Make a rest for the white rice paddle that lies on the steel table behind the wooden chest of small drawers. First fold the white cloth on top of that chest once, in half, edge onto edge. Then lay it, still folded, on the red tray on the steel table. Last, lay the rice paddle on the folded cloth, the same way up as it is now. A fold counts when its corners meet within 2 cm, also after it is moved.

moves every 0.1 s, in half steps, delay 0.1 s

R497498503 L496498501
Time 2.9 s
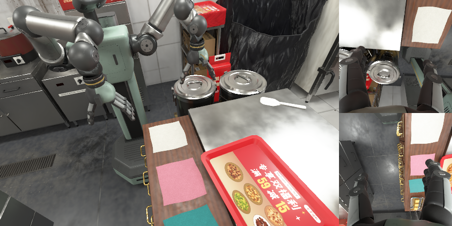C542 R435606370500600501598500518126t500425645i523574647m500574647r477574647e376533421 L520617436499600500402499482126t500576645i523426647m500426647r477426647e515528511

Li500498499r500498499
Li500490495r500490495
L499498503i500486493r500486493
Li500480489r500480489
Li500485491r500485491
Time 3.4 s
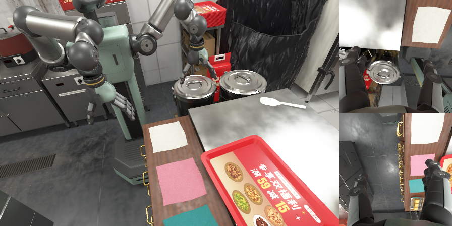C542 R435606370500600501598500518126t500425645i523574647m500574647r477574647e376533421 L520617436499600500402499482126t500576645i523412640m500426647r477412640e515528511

Li500487491r500487491
Li500491493r500491493
hold
hold
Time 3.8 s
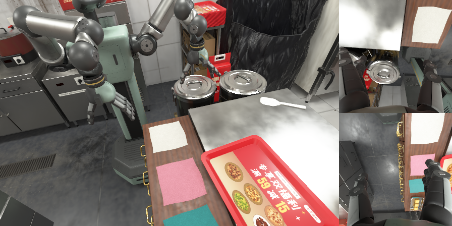C542 R435606370500600501598500518126t500425645i523574647m500574647r477574647e376533421 L520617436499600500402499482126t500576645i523399630m500426647r477399630e515528511

Ri500503499r500503499
Ri500511495r500511495
Ri500517491r500517491
Ri500521487r500521487
Ri500516489r500516489
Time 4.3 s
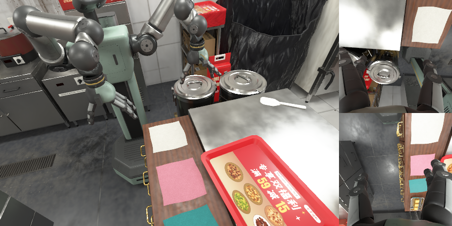C542 R435606370500600501598500518126t500425645i523589639m500574647r477589639e376533421 L520617436499600500402499482126t500576645i523399630m500426647r477399630e515528511

Ri500511492r500511492
Ri500507495r500507495
Ri500505496r500505496
hold
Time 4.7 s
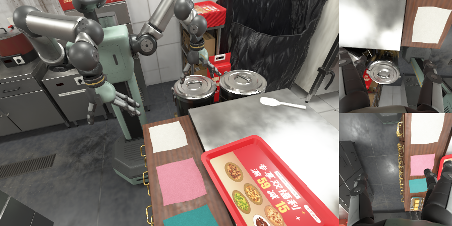C542 R435606370500600501598500518126t500424645i523602629m500574647r477602629e376533421 L520617436499600500402499482126t500576645i523399630m500426647r477399630e515528511

R501502504500496500500t500504500m500496500 L493502498500496500500t500496500m500504500
R507508508500490500500t500507500m500493500 L490510495500490500500t500493500m500508500e517514487
R508510510500490500500t500510500m500491500 L492510495500490500500t500490500m500510500e519516489
Rt500511500m500490500 Lt500490500m500510500
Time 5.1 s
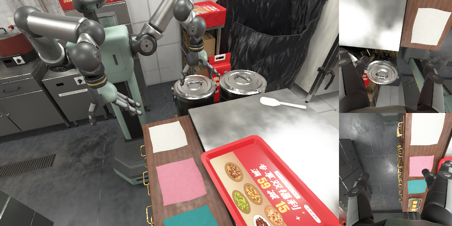C542 R437608371500600501597500523121t500430645i523600632m500568647r477600632e376534421 L519618435499600500402499478120t500570645i523399630m500432647r477399630e517529510

R497498503499498498500t500509500m500490500 L496498501t500491500m500510500
Rt500508499m500489499 Lt500492500m500510500
Rt500506499m500489499 Lt500494500m500511500
Rt500506500m500489500 Lt500494499m500511500
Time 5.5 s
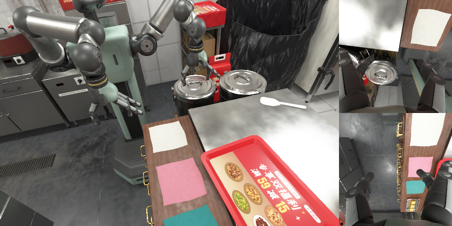C542 R437608371500600501597500525094t500441645i523600632m500553646r477600632e375534421 L519618435499600500403499477095t500559646i523399630m500446647r477399630e518530510

Rt500507500m500490500 Lt500494499m500511500
R497500503t500508500m500489500 L497498503t500493499m500511500
R495498504t500509500m500489500 Lt500492500m500512500
Rt500509500m500488500 Lt500491500m500512500
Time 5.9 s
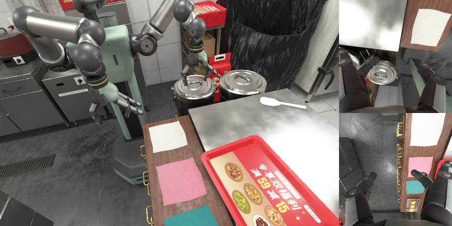C542 R437608371500600501597500525074t500449645i523600632m500540646r477600632e375534421 L519618435499600500403499477075t500552645i523399630m500460647r477399630e518530510

Rt500509500m500490500 Lt500491500m500510500
Rt500509500m500495500 Lt500491500m500505500
Rt500508500m500496500 Lt500491500m500504500
Rt500509500 Lt500491500m500502500
